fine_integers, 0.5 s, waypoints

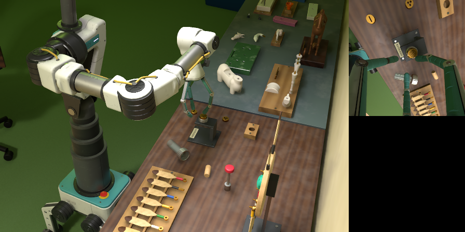R 479 91 129, 14 -6 -99, 70 -70 14, 48, tips 0 -30 199, 26 15 199, -26 15 199. Base. Camera 974 -1086 1088, -35 71 -61, 89 45 0
47922,9068,12935,27964,11551,1606,4803,0,-3033,19913,2635,1522,19926,-2649,1509,19899,0,0,0

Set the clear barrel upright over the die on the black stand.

43896,6038,11408,28895,-3761,6367,4874,0,-3057,19917,2617,1553,19906,-2618,1525,19877,-6,4,0
